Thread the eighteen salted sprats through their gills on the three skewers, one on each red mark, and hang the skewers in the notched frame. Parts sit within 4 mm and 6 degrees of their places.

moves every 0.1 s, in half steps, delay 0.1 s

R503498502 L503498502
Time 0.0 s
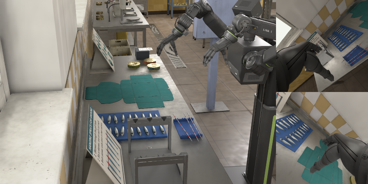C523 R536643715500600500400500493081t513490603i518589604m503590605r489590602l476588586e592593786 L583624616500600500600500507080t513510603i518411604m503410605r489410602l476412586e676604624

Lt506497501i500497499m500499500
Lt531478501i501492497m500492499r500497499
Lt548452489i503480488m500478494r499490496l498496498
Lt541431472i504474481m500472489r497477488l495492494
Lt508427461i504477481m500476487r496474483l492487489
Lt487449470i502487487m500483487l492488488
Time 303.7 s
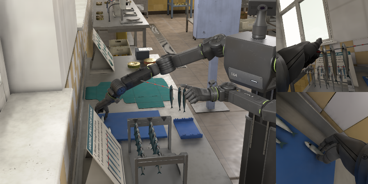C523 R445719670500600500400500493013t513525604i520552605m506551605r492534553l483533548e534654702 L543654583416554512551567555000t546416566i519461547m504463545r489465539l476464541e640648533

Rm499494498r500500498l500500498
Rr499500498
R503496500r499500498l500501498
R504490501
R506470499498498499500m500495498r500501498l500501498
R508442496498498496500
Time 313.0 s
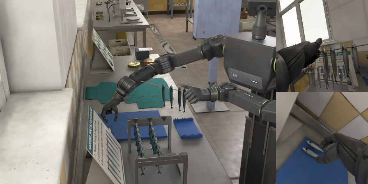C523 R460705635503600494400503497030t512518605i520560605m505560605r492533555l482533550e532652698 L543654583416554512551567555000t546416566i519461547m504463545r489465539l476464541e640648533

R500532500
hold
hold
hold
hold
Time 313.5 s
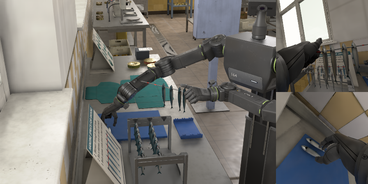C523 R459710635500600500400500499030t512518605i520560605m505560605r492533555l482533550e532655693 L543654583416554512551567555000t546416566i519461547m504463545r489465539l476464541e640648533

hold
R500512500500494500500t501504500i500498500m500499500
R500526500500490500500t501509498i499496499m500497499r500501499l501500499
R499538502500488500500t500503500i500498500m500499500r500501501l501500500
R499542502498488499500t500499500m500499500r500500501e503508485
R499536502l500500501
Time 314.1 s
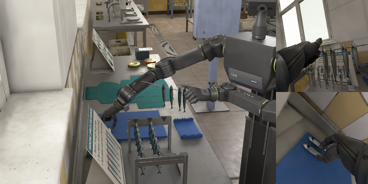C523 R458715635500600500400500494022t513523604i520557605m505558605r492534555l483533549e532656692 L543654583416554512551567555000t546416566i519461547m504463545r489465539l476464541e640648533

R500524500500494500500
R503512500
hold
hold
hold
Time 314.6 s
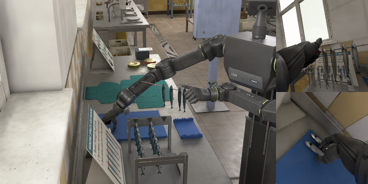C523 R458719635500600500400500491024t513521605i520558605m505558605r492534556l482533550e533657690 L543654583416554512551567555000t546416566i519461547m504463545r489465539l476464541e640648533

Rt500503500i500497500m500498500 L502500501502502501500
Rt500505500i500494500m500496500 L500502503502502504500
Rt500505500m500495500 L500506503505504506500
Rt500505500i500494500m500495500 L499508504505504506500
Rt500499500i500497500m500495500 L499508504505504506500
Rt500503499i499497499m500499500 L499506504505504506500
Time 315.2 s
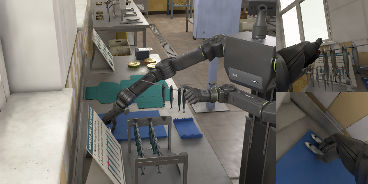C523 R458719635500600500400500491016t513525605i520554606m505554605r492534556l482533550e533657690 L542655583415552514550567555000t546416566i519461547m504463545r489465539l476464541e641649533

R503498500t501508498i499496499m500499499r500500499l500500499
R503490502t501513496i499494498m500497498r500500497l500500498
R503470502498500499500t501513496m500496498
R504444501498500496500i499493498m500494498r500500497l501500498
R510422502492498487500l501500498
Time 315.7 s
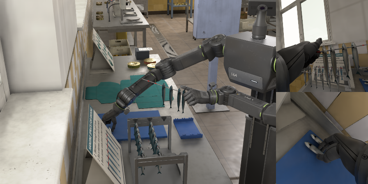C523 R458718635500600500400500491013t512527604i520553606m505553605r492534553l482533549e533656691 L542655584415549517549567556000t546416566i519461547m504463545r489465539l476464541e642651534

R519410504486496475500r500500498
R527410507477494460500i499493498r500500498l500500498
R534416507468492448500 Li501500500m500500501r500500502l500500501
R538420509461488444500r500500498l500500498
R541422507454484444500 Lm500499500r500500501
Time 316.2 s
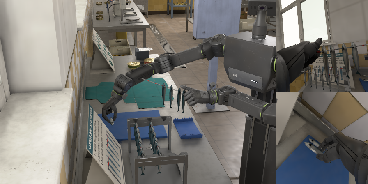C523 R462702636519598490402517488013t512527604i520552606m506552605r492533550l482533546e531650697 L542655584414549517549567556000t546416566i519461547m504463545r489465539l476464541e642651534

R543422508449482447500 Li500499499m500499498r500499498l500500499
R546422508444482451500r499501499l500501499e500484524
R546424510440482456500
R546424510435482460500
R546424510434482466500 L503498500m500499501r500500502l500500501
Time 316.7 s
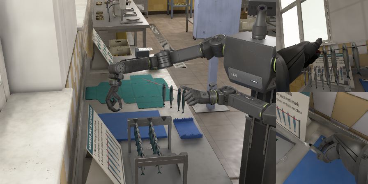C523 R471687636553577464416542467013t512527604i520552606m506552605r492534548l482534544e531647702 L542655584415549517549567556000t546416566i520462547m504463544r489465539l476464541e642651534

R546426508431484469500t502512497r500501499l500501499
R546428508430486475500 Lm500499500
R546430508426488480500 Lm500499500r500499501
R548430509425492485500
R549432507425494489500 Li500498499m500498499r500499498l500500499
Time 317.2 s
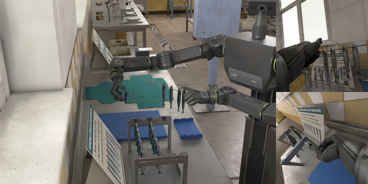C523 R480672637570543443429536439013t513527604i520552606m506552605r491535547l482535543e534651709 L542655584415549517549567556000t546416566i519462547m504463545r489465541l476464542e642651534

R550434506427496493500r500501499 Ll500499498
R550440501432498496500e536546525 Lm500498498r500499497
R550454491445500498500
R550468481461500497500
R543482477477500498500
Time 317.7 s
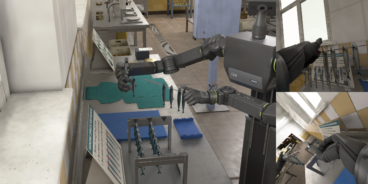C523 R490659637573510433432507427013t513527604i520552606m506552605r492536547l482535543e541659715 L542655584415549517549567556000t546416566i519461547m504462545r490465539l476464540e642651534

R535490478
R523496484
hold
hold
hold
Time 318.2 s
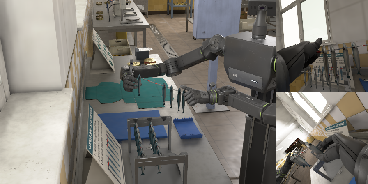C523 R495656633573503432432500427013t513527604i520552606m506552605r492536547l482535543e544663717 L542655584415549517549567556000t546416566i519461547m504462544r490465539l476464540e642651534

hold
R507500505
R509502509
R514502505
R516502499
hold
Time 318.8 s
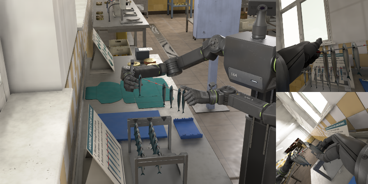C523 R496657634573503432432500427013t513527604i520552606m506552605r492536547l482535543e545663718 L542655584415549517549567556000t546416566i519461547m504462544r490465539l476464540e642651534

R511500495
R509498494
R513498492
R521498483501500498500
R534500472502502497500
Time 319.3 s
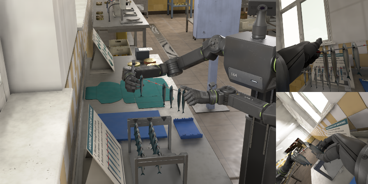C523 R498657633573503432432500427013t513527605i520552606m506552605r492536547l482535543e546664718 L542655584415549517549567556000t546416566i519461547m504462544r490465539l476464540e642651534

R558500452505502493500
R577500435507504490500e512502518
R585500430507504490500 Li500499500
R578502437507504490500 Lt499500500m500499499l500500499
R559504454
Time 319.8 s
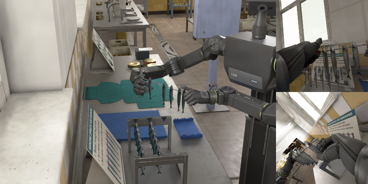C523 R510658622572502431431506428013t513527604i520552606m506552605r492536547l482535543e548665721 L542655584414549517549567556000t546416566i519461547m504462544r490465539l476464540e642651534

R539502469
hold
R510500492 Lt501500500
hold
hold
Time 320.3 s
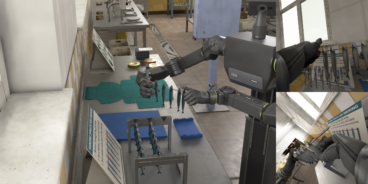C523 R516658617571501430430509429013t513527604i520552606m506552605r492536547l482535543e548665722 L542655584415549517549567556000t545416565i519461547m504463544r490465539l476464539e642651534

hold
Rt501506499i499497499m499497499
Rt501500500i500499500m500499500
Rt500499500i500501500m500501500
Rt500499500i500502500m500502500
Rt500499500i500503500m500503500
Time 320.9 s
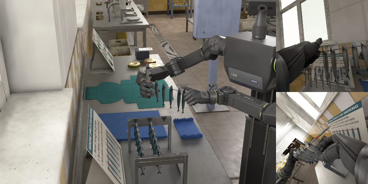C523 R516658617571501430430509429016t513525605i520553606m506553605r492536547l482535543e548665721 L542655584415549517549567556000t546416566i519461547m504463544r490465539l476464539e642651534

Rt500498500i500503500m500503500
Rt500494500i500506500m500506500r500500502l500499502
Rr500499503l501498503 Li500500501m500500501r500500502l500500501
Rr500498506l501498505
Rr500500504l500500503
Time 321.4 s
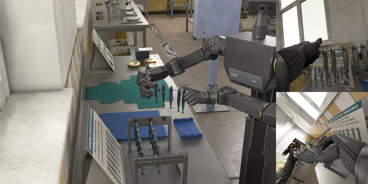C523 R516658617571501430430509429028t513519605i520560606m505560605r492535549l482534545e548665721 L542655584415549517549567556000t546416566i519462547m504463545r490465540l476464540e642651534

Rr500500502l500500503 Ll500500501
Rr500500502 Lm500499500r500499501
hold
R502500501r500500502l500500501
R493500510 Li500498498m500498498r500499497l499499498
R482500522r500500501
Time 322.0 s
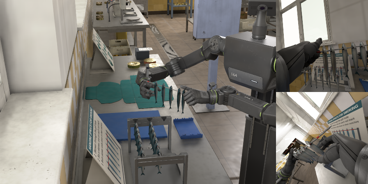C523 R516658617572501430430509429029t513519605i520561606m505560605r492534554l482533549e548665721 L542655584415549517549567556000t546416566i519462548m504463545r490465542l476464541e642651534

R461500541
R437502566
R417506576505502503500
R407516577514504508500
R409526561527510514500
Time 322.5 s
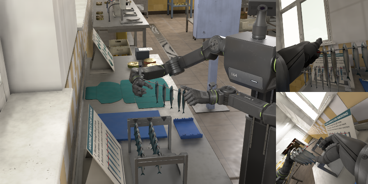C523 R505659627571503430430509429030t513519605i520561606m505560605r492534555l482533550e548664722 L542655584415549517549567556000t546416566i519461547m504463544r490465539l475464539e642651534

R416540539541514521500
R423550519554518528500
R427556507560520532500
R427558503564522535500e467452484
R428560501564524535500
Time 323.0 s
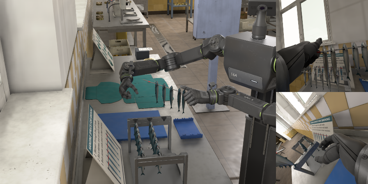C523 R487670633561535429421518441030t513518605i520561606m505560605r492534555l482533550e542657720 L542655584415549517549567556000t546416566i519461547m504463544r490465539l475464539e642651534

R428560501564524537500
R428560498564524537500
R429560497564522537500
R429560494565522536500
R429562494565524536500 Lt499500500l500500499
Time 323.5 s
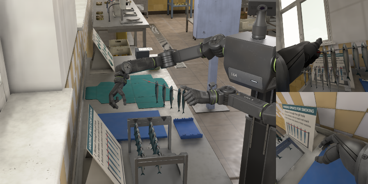C523 R472684634539574445410519462030t513518605i520561606m505560605r492534555l482533550e536651714 L542655584415549517549567556000t546416566i519461547m504463544r490465539l475464539e642651534

R429562494564524537500 Li500499500m500499500
R430562492564524537500
R431564491564522537500 Lm500500501r500500502l500500501
R436564490559520534500 Li500500501
R447568492551516531500 Lm500500501
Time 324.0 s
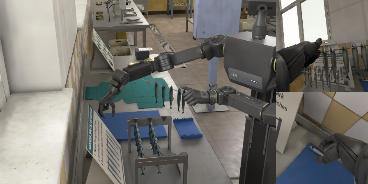C523 R456698634513597479402510483030t513518605i520561606m505560605r492534555l482533550e531650699 L542655584415549517549567556000t545416565i519461547m504463545r490465540l475464539e642651534

R463564494537512524500 Lt501500500i501499499m500499499r500499498l500499499
R481554496523508516500
R492538497513504509500
Li500500501m500500501r500500502l500500501
Li500499500
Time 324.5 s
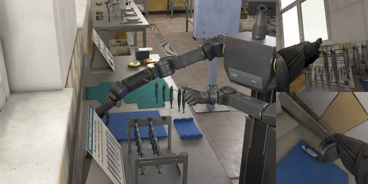C523 R449710634501600500400501491030t513518605i520561606m505560605r492534555l482533550e531652684 L542655584415549517549567556000t546416566i520462547m504463545r490465539l475464539e642651534

Lr500500501
Lm500499500r500499501l500500501
hold
hold
R503500500t500502500i499497500m500499500 Li500498499m500499498r500499498l500500499
R502510501m500498500 Lm500498498r500499496l500499497
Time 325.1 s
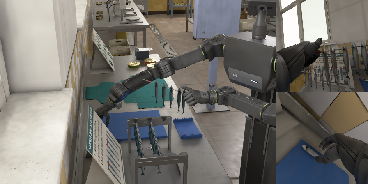C523 R449710634500600500400500491030t513518605i520561606m505560605r492534555l482533550e531653683 L542655584415549517549567556000t546416566i520461547m504462546r490465542l475464541e642651534

R502524501
R502536501
R500542500499500502500
R502536501
R502526501
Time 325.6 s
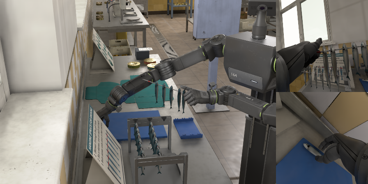C523 R449716634500600500400500491025t513520605i519558606m505558605r492534555l482533550e532654680 L542655584415549517549567556000t546416566i519461547m504462545r490465539l475464538e642651534

R504514501
hold
hold
hold
hold
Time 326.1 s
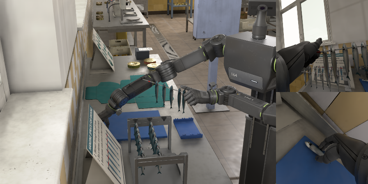C523 R448719634499600500400499491025t513521605i519558606m505558605r492534555l482533550e533655678 L542655584414549517549567556000t546416566i519461547m504462545r490465539l475464538e642651534

Rt500505500i500493500m500495500
hold
Rt500506500i500492500m500495500
Rt500507499i500492499m500495500
Rt500502499i500498499m500495500
hold
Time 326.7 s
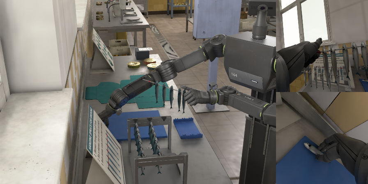C523 R448719634499600500400499491016t513524605i520551607m505552606r492534555l482533550e533655677 L542655584414549517549567556000t546416566i519461547m504462545r490465539l475464538e642651534

Rt500508498i499494498m500498499
Rt501513497i499492498m500497498r500500498l501500499
Rt501517495i499491497m499496497l501500498
Rt502516496i499492498r500500498
Rm499495498r500500498l500500498
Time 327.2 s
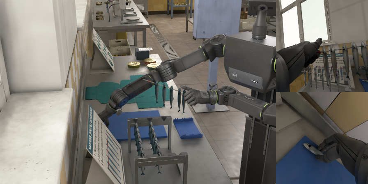C523 R448719634499600500400499491013t512524605i520550606m505551605r492534554l482533549e533655677 L542655584414549517549567556000t546416566i519461547m504462545r490465539l475464538e642651534

Rm500495498r500500498l500500498
hold
Ri498492497r500500498l500500498
R503498502
R503492502
R503474502498500499500r500500498l500501498
R506446502498500496500
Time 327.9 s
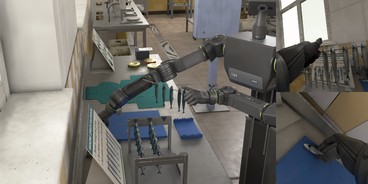C523 R448719634499600500400499491013t512525605i520550606m505551605r492534550l482533545e533655678 L542655584415549517549567556000t546416566i519461547m504462545r490465539l475464538e642651534

R515422503489498488500e485470543
R527408507481496475500
R539406510469494461500r500501499l500501499
R550410513458492451500
R557416513449488447500
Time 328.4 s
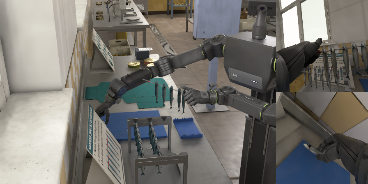C523 R451706634510599491401509490013t512525605i520550606m505551605r492534548l482535543e530651687 L542655584414549517549567556000t546416566i519461547m504462545r490465539l475464538e642651534

R561418514442486447500
R563420515438484449500t503515496r499501500
R565420516436482453500
R567420515434482459500
R567422515430482464500e517514553
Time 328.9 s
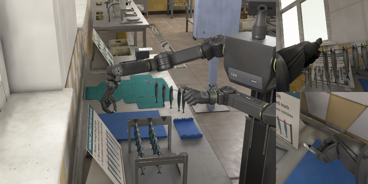C523 R464690636544580460411535473013t512525605i520550606m505551605r491536547l482535542e531649699 L542655584415549517549567556000t546416566i519461547m504462545r490465539l475464538e642651534

R567422515429482470500e520512558
R569422514425482475500e524516556
R569422514424484479500
R570422512424484483500
R568424511423486488500
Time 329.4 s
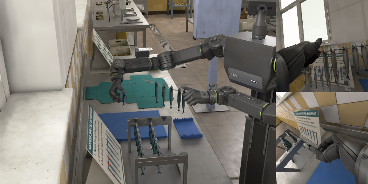C523 R477674637564544436423532445013t513525605i520550606m505551605r491536547l482535542e536652711 L542655584415549517549567556000t546416566i519461547m504462545r490465539l475464538e642651534

R570426508424486491500
R568436501431488494500
R567450488446492497500
R560466481462496498500
R548480477478498500500
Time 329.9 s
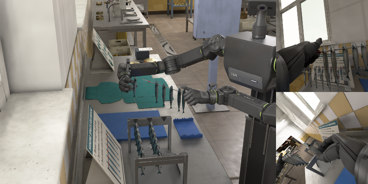C523 R491660638571508430430507429013t513525605i520550606m505551605r491536547l482535542e543661718 L542655584415549517549567556000t546416566i519461547m504462545r490465539l475464538e642651534

R534490480
hold
hold
R506498499
hold
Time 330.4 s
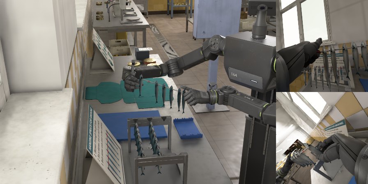C523 R497657634572501430430500428013t513525605i520550606m505551605r491536547l482535542e546665719 L542655584415549517549567556000t546416566i519461547m504462545r490465539l475464538e642651534

hold
R503500502505500493500
R502500504511500488500
R501502506517500483500
R504502505521500480500
R510502500517500483500
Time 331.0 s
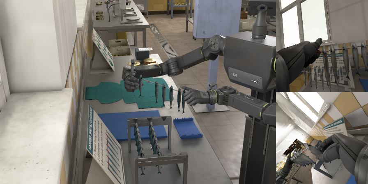C523 R497658635572501430430507429013t513525605i520550606m505551605r491536547l482535542e546663720 L542655584415549517549567556000t546416566i519461547m504462545r490465539l475464538e642651534

R513500495
hold
R509498494
R509498494
R511498491
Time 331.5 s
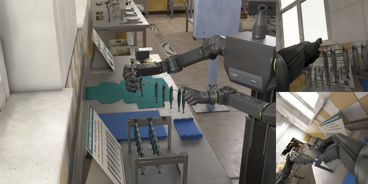C523 R498658634572500430431518429013t513525605i520550606m505551605r491536547l482535542e546661722 L542655584415549517549567556000t546416566i519461547m504462545r490465539l475464538e642651534

R523498482
R534498472
R545500460
R550502457
R544504462
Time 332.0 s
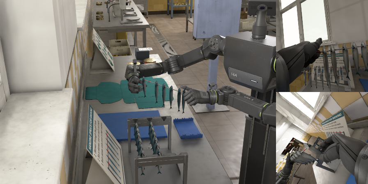C523 R502658630572500430431518429013t513525605i520550606m505551605r491536547l482535542e547662722 L542655584415549517549567556000t546416566i519461547m504462545r490465539l475464538e642651534

R532504471
hold
R510500492
hold
Ri498490497m500496499
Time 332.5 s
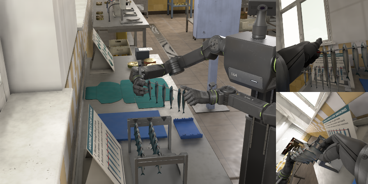C523 R507659625572500430431518429013t513525605i520550606m505551605r491536547l482535542e548664722 L542655584415549517549567556000t546416566i519461547m504462545r490465539l475464538e642651534

hold
hold
Rt501508498i499495498m500498499
Rt500499500i500500499m500500499
Ri500501500m500501500
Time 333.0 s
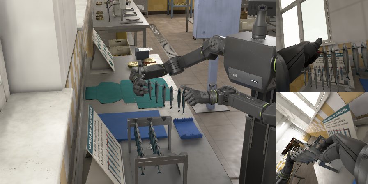C523 R508659625572500430431518429013t513525605i520550606m506551605r491536547l482535542e548664722 L542655584415549517549567556000t546416566i519461547m504462545r490465539l475464538e642651534

Rt500499500i500501500m500502500
Rt500499500i500502500m500502500
Rt500498500i500503500m500503500
Rt500493499i499510499m500508500r500500501l500499503
Rt500495499i500508499m500506500r500498505
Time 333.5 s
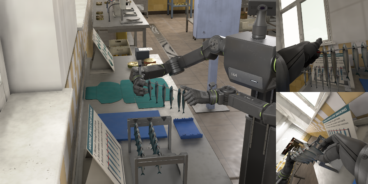C523 R508659625572500430431518429021t512522605i520554606m506555605r491536547l482535543e548664722 L542655584415549517549567556000t546416566i519461547m504462545r490465539l475464538e642651534

Rt500497500r500499504l501498505
Ri500501500l500500503
Rt500501500i500499500r500500502l500500502
R502500501l500500501
R494500508r500500502l500500501
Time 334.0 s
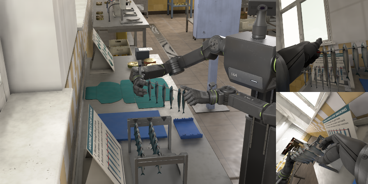C523 R508659625572500430431518429030t512518605i520560605m506560605r491534552l481534548e548664722 L542655584415549517549567556000t546416566i519461547m504462545r490465539l475464538e642651534

R482500522
R466502535502500504500r500500502l501500501
R452502547506500512500
R446500545513500526500
R452498537522500542500l500499501
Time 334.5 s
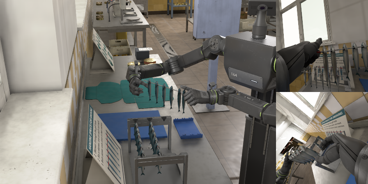C523 R501660631572504430431516430029t512519605i520560605m506560605r491534555l482534549e547663722 L542655584415549517549567556000t546416566i519461547m504462545r490465539l475464538e642651534

R461494524527502556500
R467490516531502563500
R472490509534502567500
R473490508534502570500
R473492508534504570500
